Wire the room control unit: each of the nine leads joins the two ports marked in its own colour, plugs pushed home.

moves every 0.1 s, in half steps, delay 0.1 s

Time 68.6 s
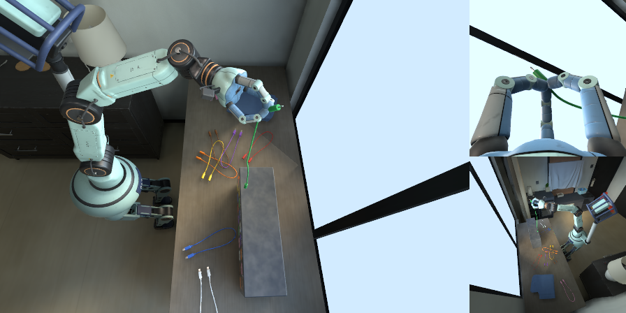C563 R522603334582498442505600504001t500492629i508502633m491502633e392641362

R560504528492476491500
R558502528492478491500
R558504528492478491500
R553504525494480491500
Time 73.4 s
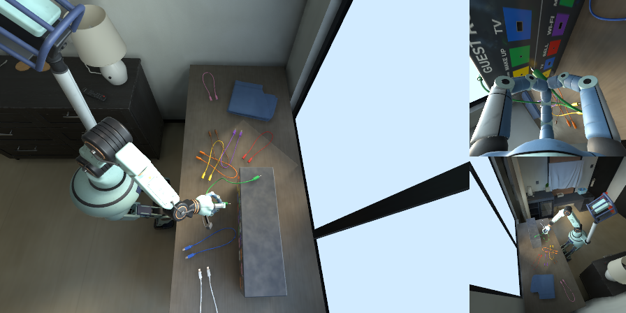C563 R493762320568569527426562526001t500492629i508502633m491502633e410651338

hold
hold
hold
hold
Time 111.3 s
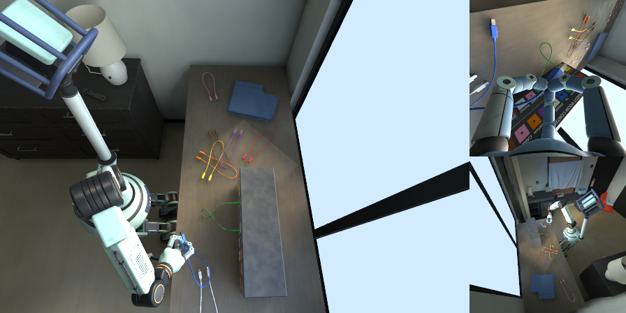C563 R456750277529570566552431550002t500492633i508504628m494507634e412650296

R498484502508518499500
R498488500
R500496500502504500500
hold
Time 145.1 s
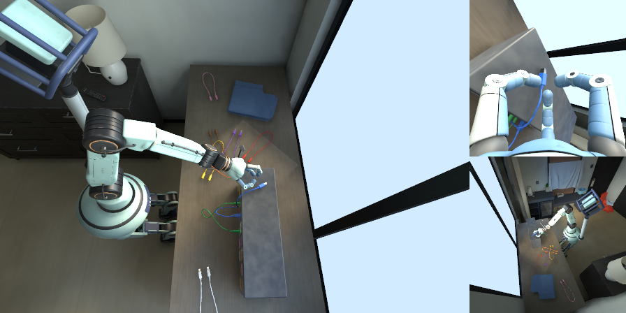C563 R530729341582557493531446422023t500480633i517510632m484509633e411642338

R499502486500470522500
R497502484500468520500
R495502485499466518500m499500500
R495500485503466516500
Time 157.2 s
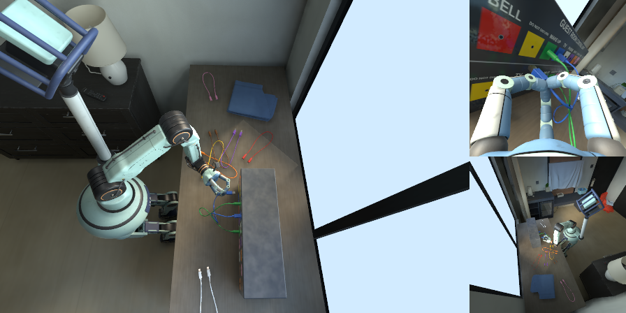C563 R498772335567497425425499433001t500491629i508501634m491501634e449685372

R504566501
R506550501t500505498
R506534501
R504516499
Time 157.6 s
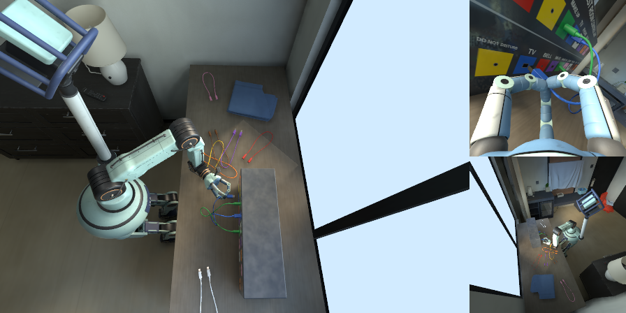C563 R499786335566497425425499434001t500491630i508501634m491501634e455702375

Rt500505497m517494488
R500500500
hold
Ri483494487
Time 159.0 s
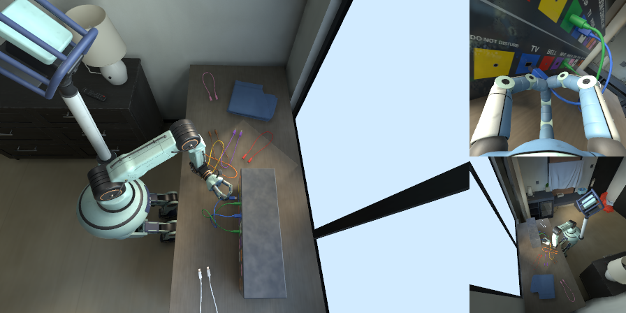C563 R502787334566503425425506434001t500492630i508501634m492501634e455700373

R510500500
R510500500
R510500500
R510500500
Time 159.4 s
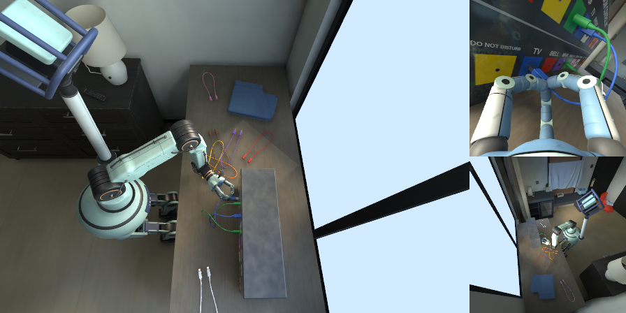C563 R504787334566503425425506434001t500492630i508502634m492502634e455700372

R508500501
R506500499
R506500499
hold
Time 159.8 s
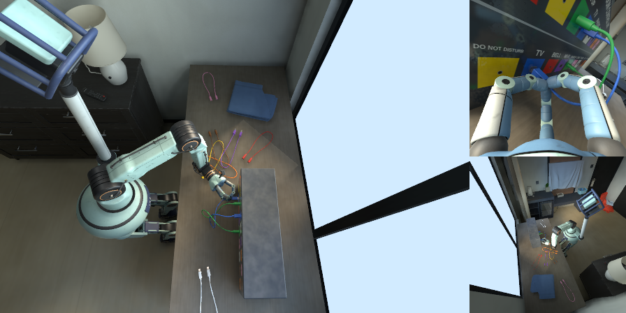C563 R505787334566503425425506434001t500492630i508502634m492502634e456700372

hold
R506500499t500507495i480491484m520492484
R510500500t500513490i474488474m526488474
R512500500t500514489i472487471m528487471
R514500499
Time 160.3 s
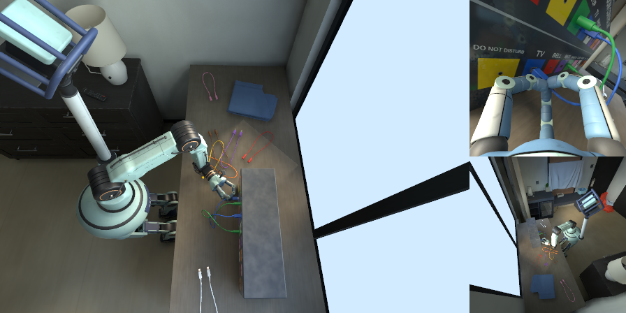C563 R506787334566503425425506434000t500493630i508502634m492502634e456700372

R514500499i472486470m528486470
R514500499t500514489
R518500499
R518500499
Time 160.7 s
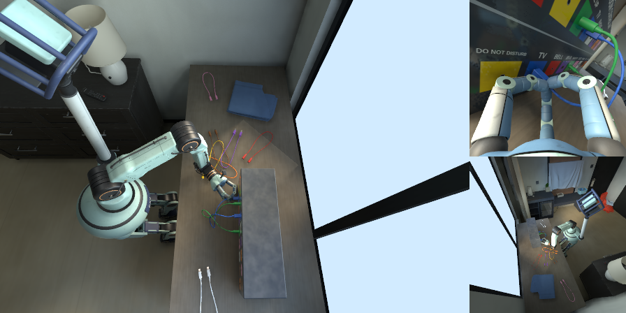C563 R507787334566503425425506434000t500494630i508503634m492503634e456700372

R518500499
Ri471485470
R512500498
R506500497m529485470
R502500498
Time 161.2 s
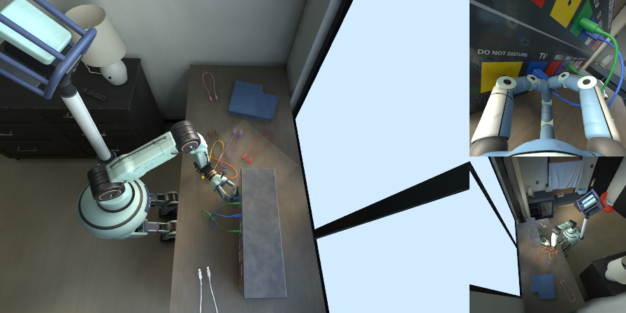C563 R507787334566503425425506434000t500494630i508503635m492503634e456700372

R500502498
Rt500514488
hold
R502500498
hold
Rt500513489i472486472m528486472
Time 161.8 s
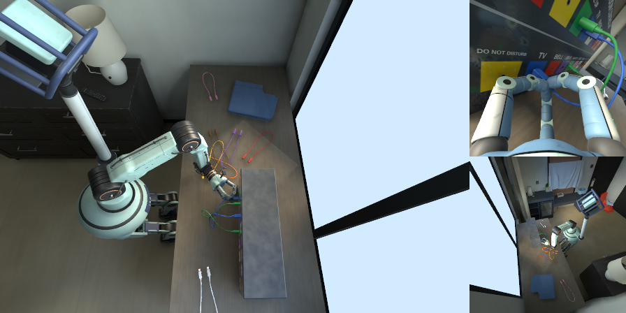C563 R507787334566503425425506434000t500493630i508502635m492502635e456700372

R498500498t500511491i475488476m525488476
R496500499t500510493i476489479m524489479
R496500499t500509493i478490480m522490480
Rt500508494i479491482m521491482
Rm521491483
Rt500508494i480492483m520492483
Rt500508495i481492484m519492484
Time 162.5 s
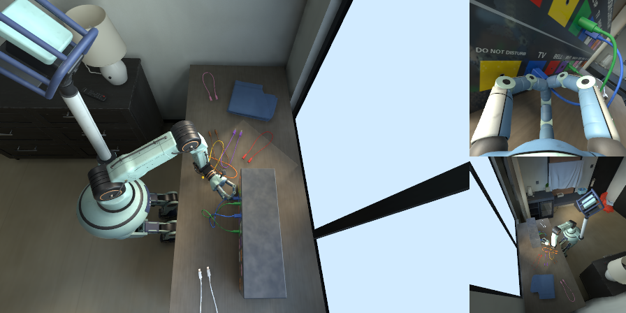C563 R507787334566503425425506434000t500492631i508501635m492501635e456700372

R496500499t500503496i487496488m513496488
R491500498t500495500i499503495m501503495
Rt500489502i508508497m492508497
Ri509509498m490509498
R494500501t500493502i511509500m490510500
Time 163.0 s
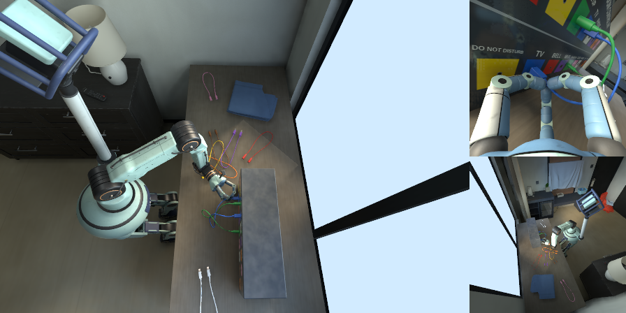C563 R506787334566503425425506434010t500485632i511505632m489504632e456700372

R494500501i505504501m495505501
R490500502i501501501m499501501
R486500503
R482500503
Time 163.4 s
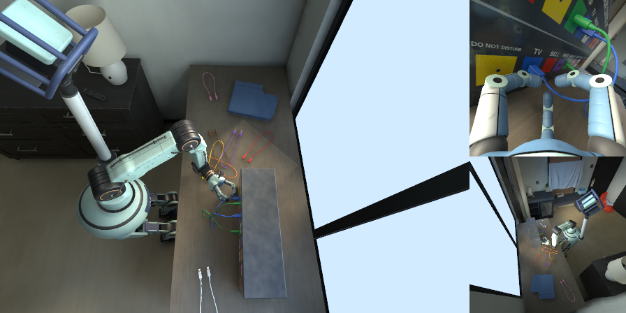C563 R503787334566503425425506434024t500481633i517510633m482510633e455700373

R477500506
R456500512
R435494520501498504500
R428474530498494513500
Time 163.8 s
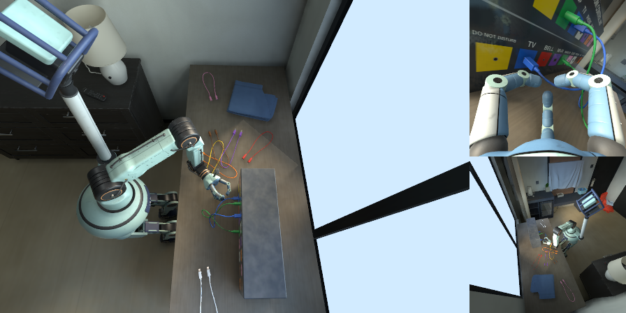C563 R496787336567503426425506434023t500481633i517510633m483510633e454699376

R433452533496490523500
R446440528495488529500
R460436524494486532500
R473436519494484534500
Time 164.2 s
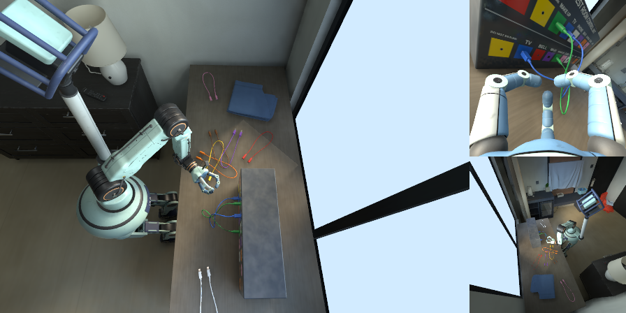C563 R483777343571514431432492427023t500481633i517510633m483510633e443685381

R485438517494484534500
R496442511494484532500
R503444506494482532500
R512450500496482531500
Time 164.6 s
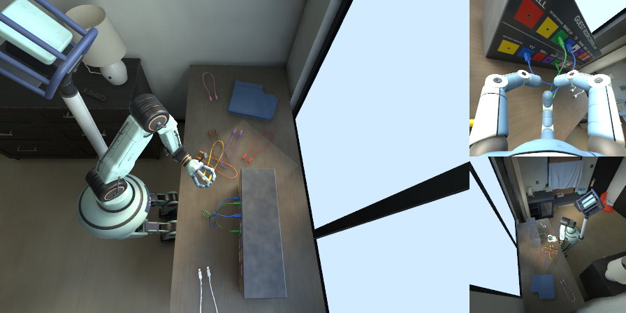C563 R480763346575531441449471419023t500481633i517510633m483510633e427659369

R519452494495480529500
R526458487495478529500
R529462480495478529500
R528466475497476527500
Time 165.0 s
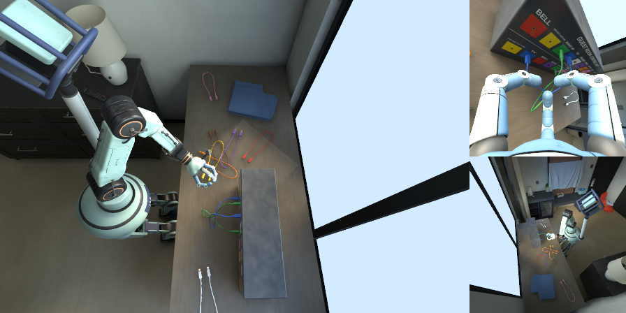C563 R485755345575544451467460414023t500481633i517510633m483510633e418648356

R529470470497474527500
R528472464495474527500
R525476461497474525500
R523480457496472523500
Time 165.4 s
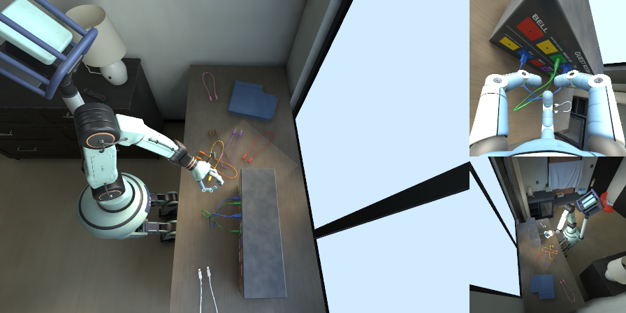C563 R491749338573557463493453412023t500481633i517510633m483510633e406640342

R520482454496472523500
R520484452496472523500
R519486448498470521500
R516488444497468519500
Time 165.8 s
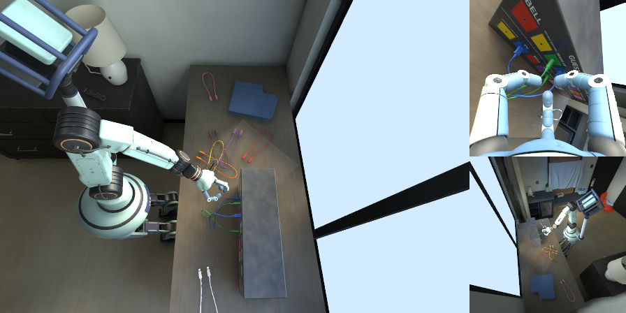C563 R495745328569568477520451415023t500481633i517510633m483510633e397637336

R510492445497470519500
R506498454499476516500
R506500468500484510500
R505500475501486506500
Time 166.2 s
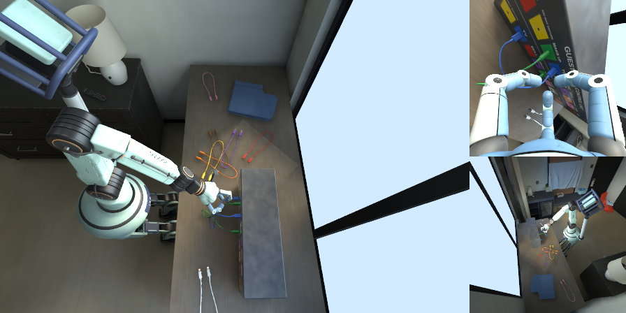C563 R497744318564576489543454422023t500481633i517510633m483510633e395637335

R503502475501486504500
R503504471499484504500
R504506455499476506500
R503508438500468510500
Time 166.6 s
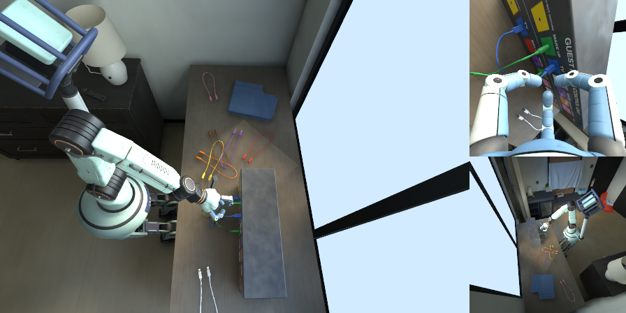C563 R498745310561579499556456430023t500481633i517510633m483510633e399638333

R501512431502466510500
R499516429501464508500
R497518429501464506500
R495520432501464506500
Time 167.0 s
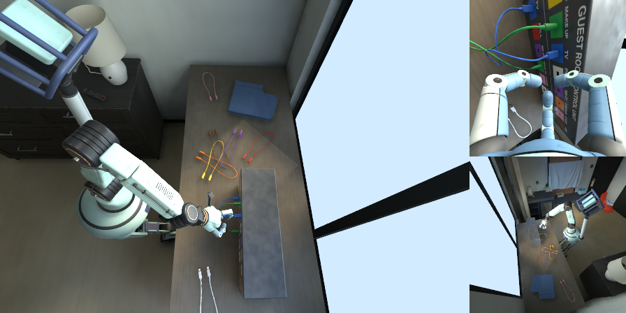C563 R498747297555582513573460445023t500481633i517510633m483510633e406640327

R494522432501464506500
R494524434503466506500
R493522442503470506500
R494518454501476504500
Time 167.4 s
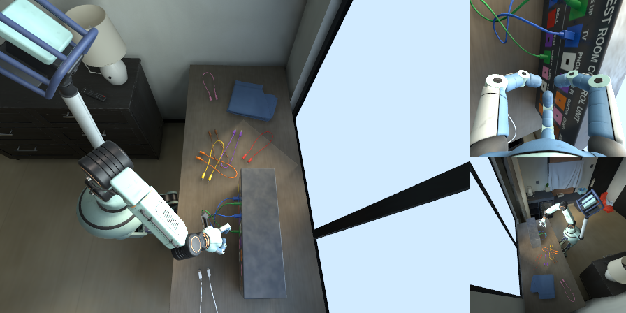C563 R496752282545584529588464468023t500481633i517510633m483510633e418647312

R496510476500486502500
R499504494
hold
hold
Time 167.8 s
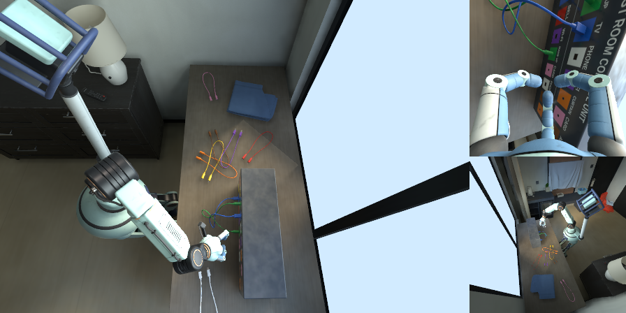C563 R495754279542585532590465473023t500481633i517510633m483510633e420649309

R498510480500490500500
R495520460502478502500
R492530445503468504500
R489538441503464504500
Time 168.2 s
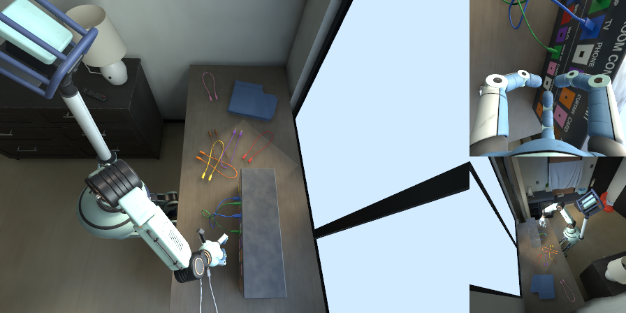C563 R494756274538585537593466483023t500481633i517510633m483510633e423652305

R487542441505462503500
R487544441505462503500
R487546441505462503500
R488548445503462504500
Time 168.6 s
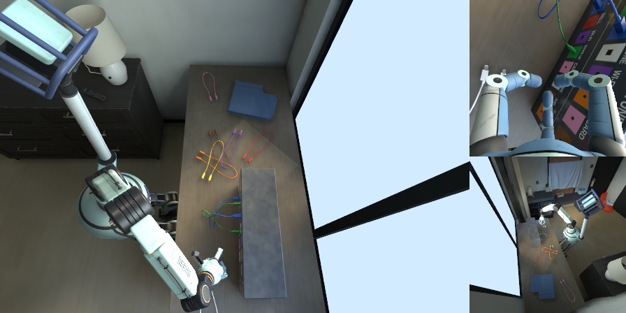C563 R491767260521584550594469512023t500481633i517510633m483510633e432669286

R486548448503462504500
R484548448503464504500
R484550448505462503500
R485550452504462501500
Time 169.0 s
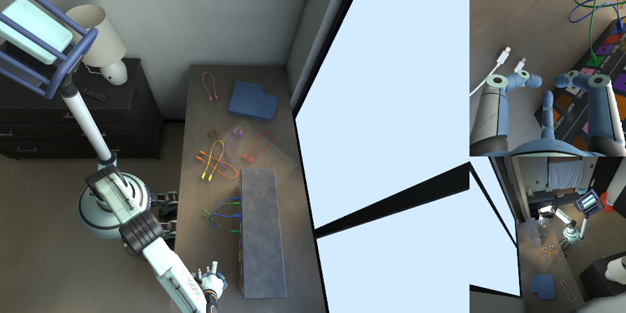C563 R487776249506583555589471535023t500481633i517510633m483510633e436682277

R484550456502464502500
R485548462500468502500
R487548476500476502500
R490548488502482502500
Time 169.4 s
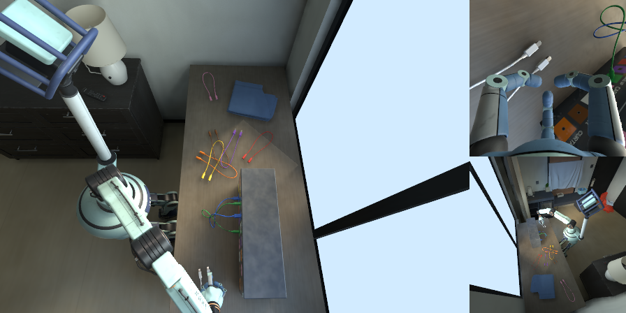C563 R484786240490582556578471556023t500481633i517510633m483510633e439701269

R493542497
R498532502
R501516504
R500506502
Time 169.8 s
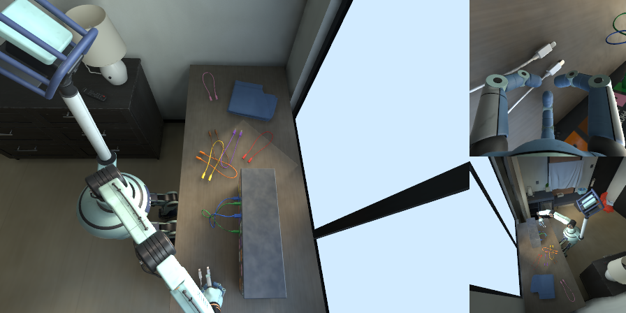C563 R482794240487581556575471560023t500481633i517510633m483510633e441709267

hold
hold
hold
R495514519
R492528536
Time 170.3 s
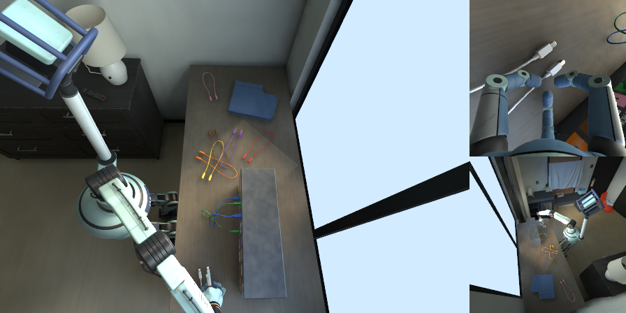C563 R482795240487582556575471559023t500481633i517510633m483510633e441709267

R492528532
R495522517498502500500
R498516509
R501510504500500500500
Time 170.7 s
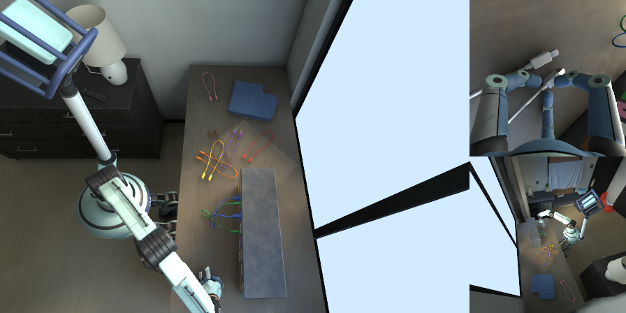C563 R481800246487582556576472559023t500481633i517510633m483510633e442705269

R500510502
R500512502t500505500i496497500m504497500
hold
Rt500505500i495497500
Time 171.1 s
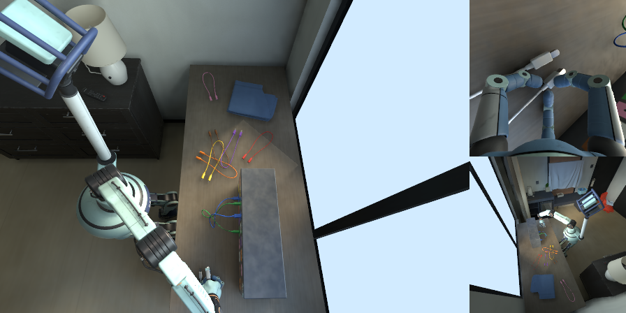C563 R481801246487582555576472559018t500484632i516509633m486509633e442706269

Rt500504500i499500500m504497500
Rt500504500m504497500
Rm504497500
Rt500498500i500500501m501498500
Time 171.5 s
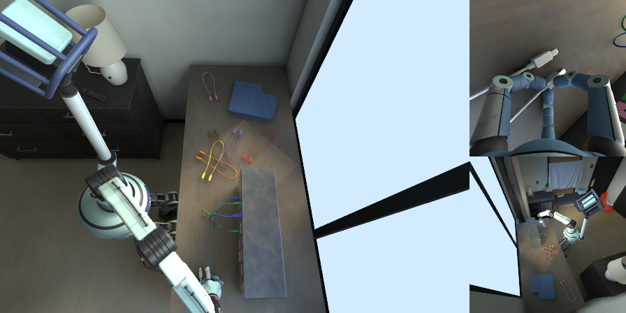C563 R481801246487582556575472559013t500488632i516509632m489508633e442706269

Rt500502498i495497498m504496497
R501508504t500503498i494497497
R500502502
R500496502
R500490502m504497497
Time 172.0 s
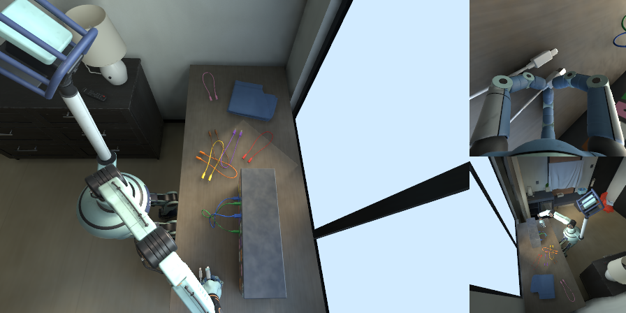C563 R481801246487582556575471559008t500489632i512507630m491506632e442706269

R500484502m504497497
R498480500t500503498i498499499
R498480498t500504498i497498499m505496496
R500482500m506496496
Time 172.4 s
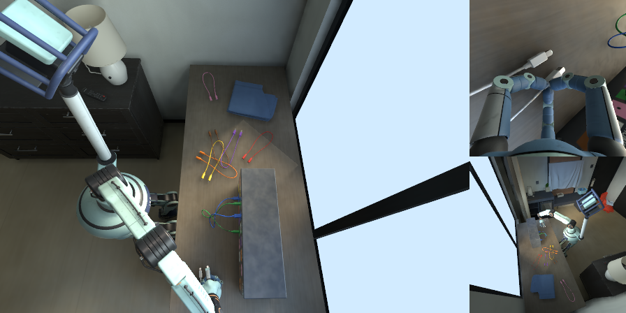C563 R481797246487582556575471559007t500489632i511506630m491506632e441703270

R502484500t500505497i496498498m507495495
hold
Rt500506497i497498499
R500500500
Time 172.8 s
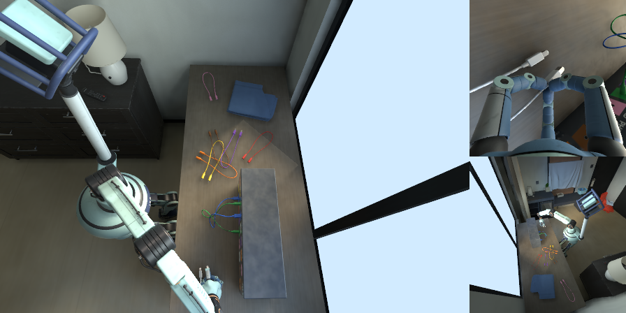C563 R481795246487582556575471559004t500490632i507505628m492506632e441702270

hold
R500494500t500506496i498499499m508493494
R500470500503508495500i497498499m509493493
R498438502506516491500t500506496
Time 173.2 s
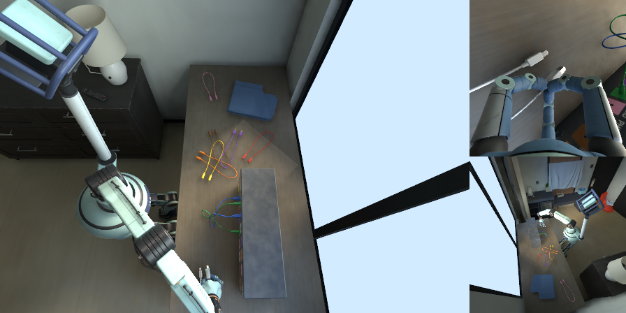C563 R481792246489581557576470557002t500491632i506504628m492507633e440700270

R493406505506520489500t500507496
R489388508506520489500
R485380509508520490500
R484376511508520490500t500508495i496498498m511491492
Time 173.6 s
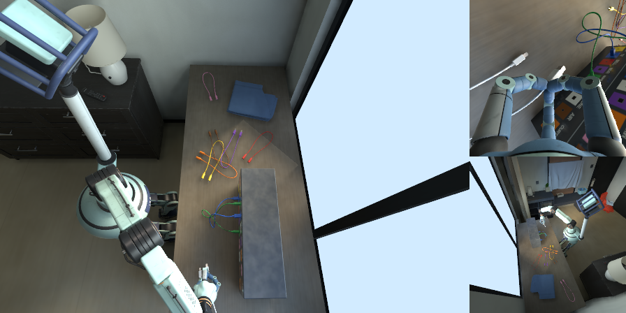C563 R479769248505579561581461544002t500491632i506504628m492507633e433681274

R480378514508520488500t500509494i495497497m512491490
R479376516508520488500t500510493i494496496m513490489
R477378517508520488500i493496495
R478380514508520488500
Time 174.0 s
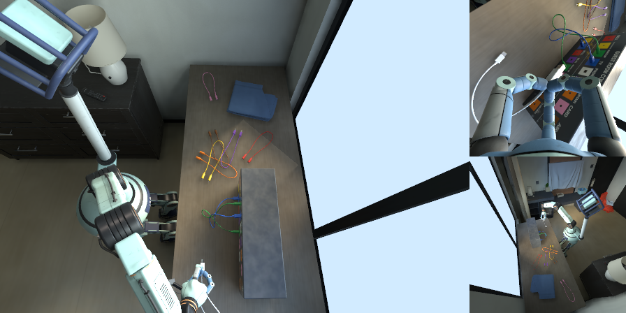C563 R475742252521575563583452529001t500492633i506503629m493507633e422664282

R480380514508520488500t500510493m513489488
R482380512508518488500
R485380509506518489500
R489376506506520487500
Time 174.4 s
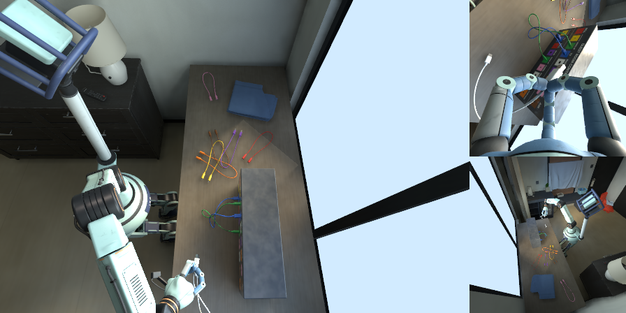C563 R472716254537569562581444515001t500492633i506503629m493507633e412652291

R493376505506520487500
R498376502506520487500
R502376500505518485500
R502376498505518485500
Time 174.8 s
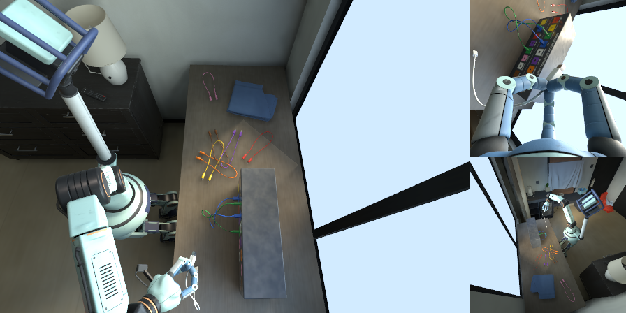C563 R471692255551564558577437502001t500492633i506503629m493507633e407647297

R502372498505518485500
R504368501507516484500
R518374519508514486500
R533380537510512486500
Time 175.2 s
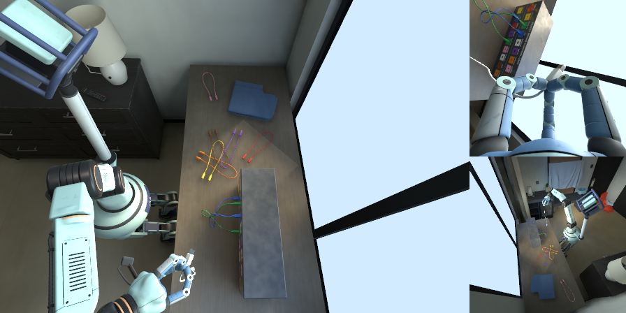C563 R472664256564556553570429491001t500492633i506503629m493507633e402644302

R541382547510510486500
R543382547510508486500
R541380547510508486500
R544382551512508486500
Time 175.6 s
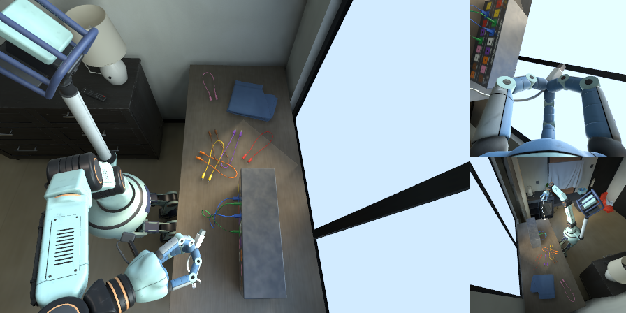C563 R480638266572547551562424481001t500492633i506503629m493507633e402642306

R552396562512506486500
R563412574512504488500
R575430588515502491500
R581448595515500493500
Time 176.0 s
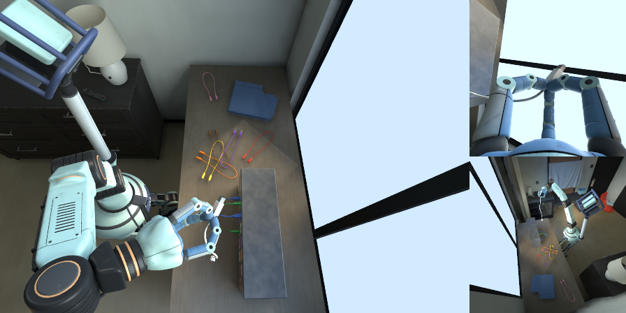C563 R492617280577537552555421473001t500492633i506503629m493507633e404642308

R581456599515498493500
R579460597517498491500
R579468597517498493500
R579478597515498495500
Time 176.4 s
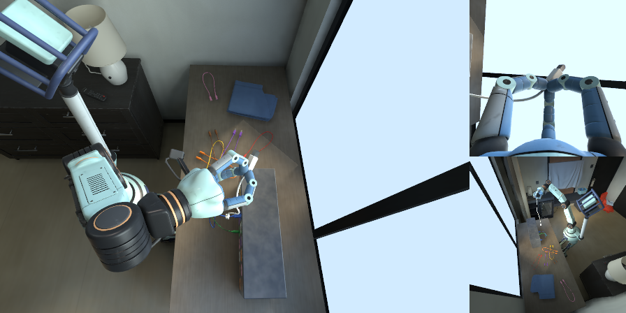C563 R509607302578527557552422465001t500492633i506503629m493507633e409643312

R583490598515498495500
R581498597515496495500
R576502594516496497500
R570502583516498497500
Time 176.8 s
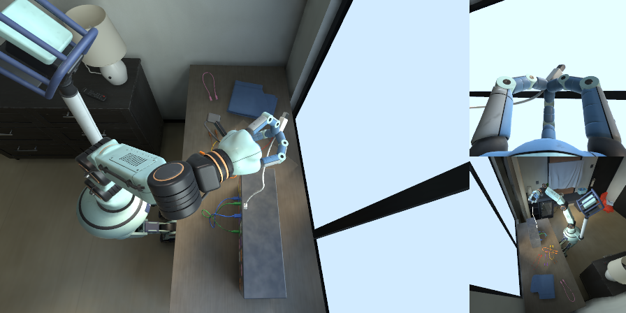C563 R525604323577518561551425458001t500492633i506503629m493507633e415645317

R560502570516498497500
R549502558514500497500
R544502549514500499500
R541502547514500499500
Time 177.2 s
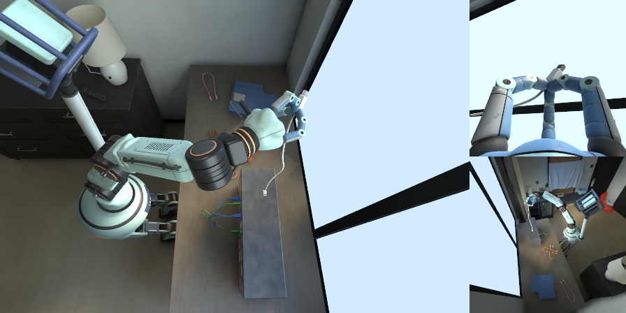C563 R538604339576509564551431449001t500492633i506503629m493507633e423648321

R541502547514498499500t500507495i497498498m509491492
R537502544514498499500
R522500529
hold
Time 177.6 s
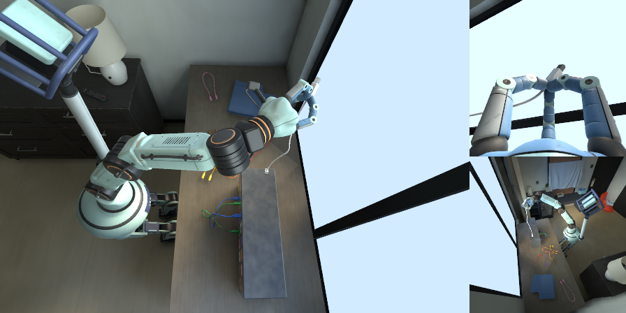C563 R545604347576504565551435444001t500491633i506503629m493507634e428651323

Ri496498498
R500500498
hold
hold
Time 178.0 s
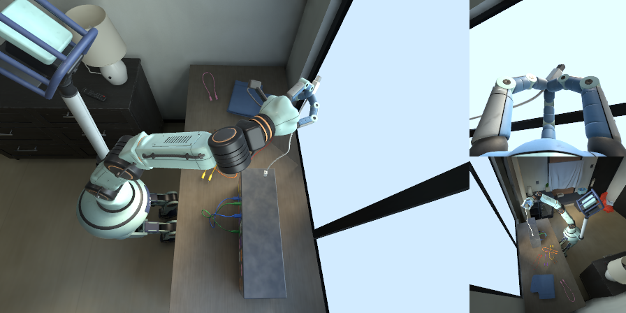C563 R545604347576503565551435444001t500491633i506503629m493507634e428651323

hold
hold
hold
hold
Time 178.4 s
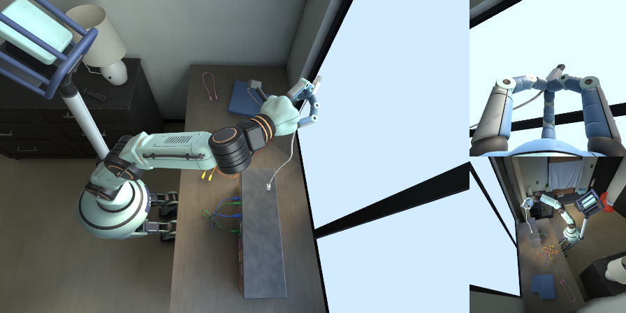C563 R545604347576503565551435444001t500491633i506503629m493507634e428651323

R502530500503496508500
R499562496507494515500
R487578482508492521500
R470582469507488525500t500508494m510491491
